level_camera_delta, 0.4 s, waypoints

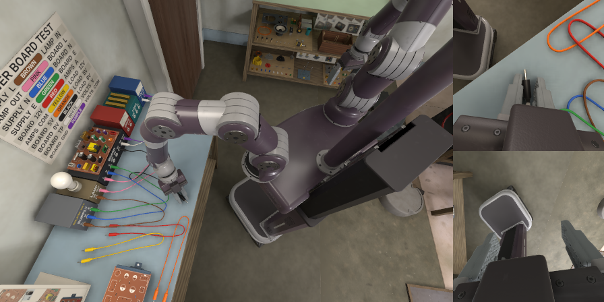R 514 646 671, 0 100 0, 97 0 24, 94. L -151 854 202, 28 86 -42, -84 0 -54, 20. Base. Camera 872, 3 90 44, 100 -4 0

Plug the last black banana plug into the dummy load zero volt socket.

R500500500 L495500508500500500500 B500500500
